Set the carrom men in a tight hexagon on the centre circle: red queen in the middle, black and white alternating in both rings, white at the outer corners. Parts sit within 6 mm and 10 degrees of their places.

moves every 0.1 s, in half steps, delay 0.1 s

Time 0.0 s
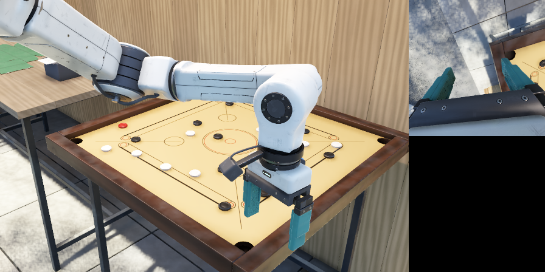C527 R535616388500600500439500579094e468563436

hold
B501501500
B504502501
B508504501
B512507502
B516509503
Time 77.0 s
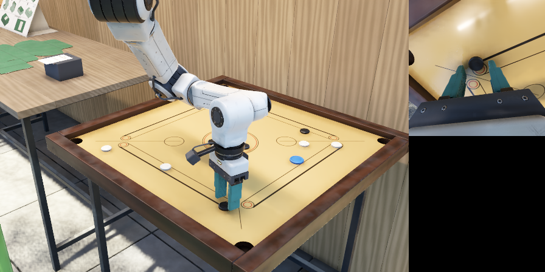C527 R520653457500600500449500586046e481601530

R500508500
hold
hold
R500498500500500500496
hold
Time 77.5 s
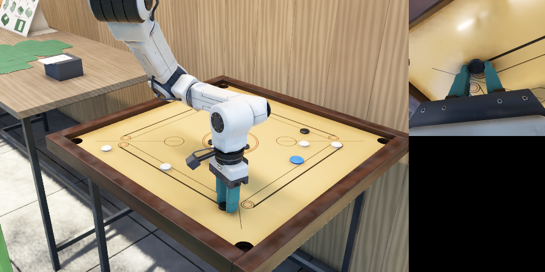C527 R520655457500600500449500586031e480601530

R502496500500500500496
R502486510500502500500
R506474527500506500500
R515468561500508500500
R522468591500508500500
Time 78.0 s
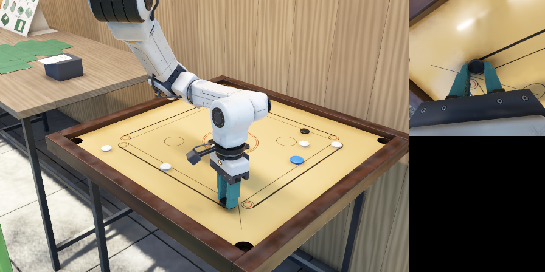C527 R521652460500600500450500587030e480599532

R526476607500508500500
R527484612500508500500
R527490612500508500500
R527492611500508500500
R527494611500508500500
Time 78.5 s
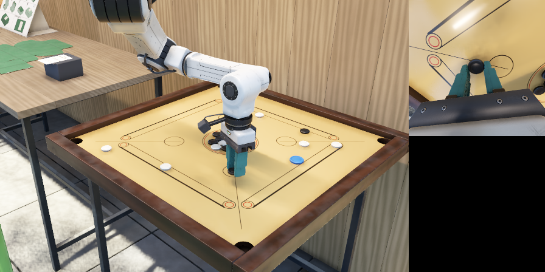C527 R527647486500600500457500590030e470584547

R529496614502508500500e471448530
R527500613502508500500e476452525
R527502613500508498500e479460519
R527504611500508498500
R527508611500508500500
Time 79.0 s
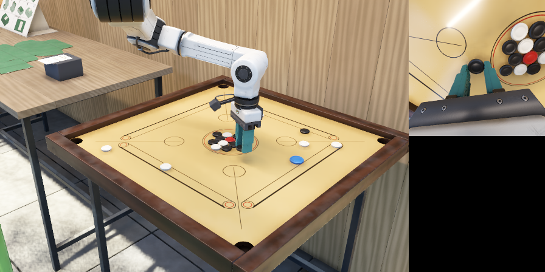C527 R534646516500600500464500593030e463571554

R527512611502508500500
R526516607502508500500
R520518582500508500500
R514520553500508498500e510498500
R506514525
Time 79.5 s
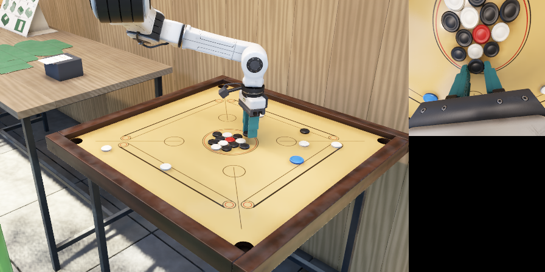C527 R541650544499600499471500596030e463568555

hold
hold
hold
hold
R498510498
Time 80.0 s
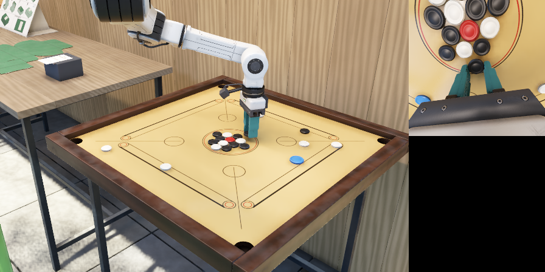C527 R542652547500600500473500596030e463568555

R496520497500500502511
R494520497
R496510497500500500516
hold
hold
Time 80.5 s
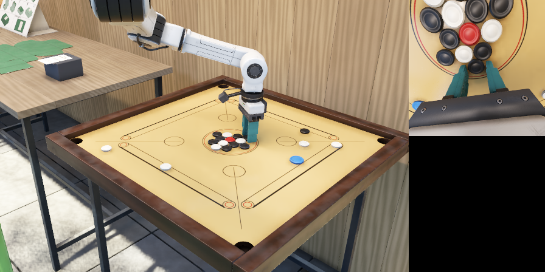C527 R541655546500600500473500596042e463569555

hold
R500496500
R502484500
R506472501500498500500
R521468505500492500500
R541472512500484500500
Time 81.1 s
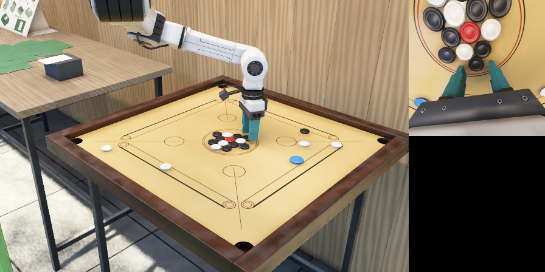C527 R541652547500600500472500596046e463568555

R566478520500478500500
R581484523500476500500e578494496
R589490524500474500500e588492491
R591494526502474500500
R591496524500474498500
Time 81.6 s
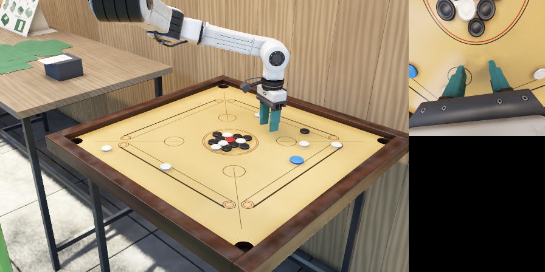C527 R559647552499600499455500589046e479567554

R591500524500474498500
R591504526502474498500
R587508524502476500500
R568514519500478500500
R543518513500480498500
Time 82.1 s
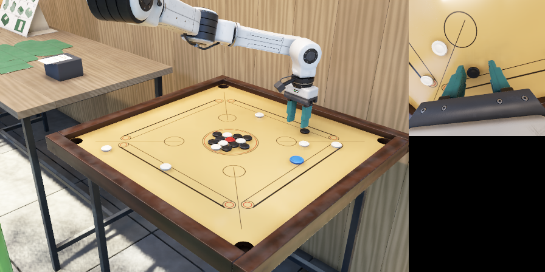C527 R583648558499600500435500576046e504567546

R519512507502488498500
hold
hold
R500500500
hold
